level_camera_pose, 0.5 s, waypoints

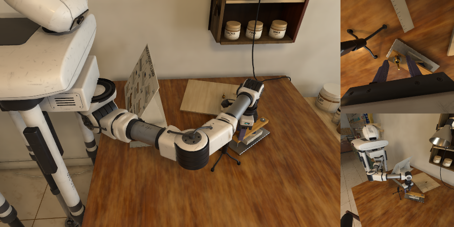R 296 723 731, -1 100 1, 13 -1 99, 47. Base. Camera 1616, 0 65 76, 100 0 0
R574681433499600501513499599047 B500500500

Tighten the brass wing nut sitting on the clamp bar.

R574681433499600501513499599000
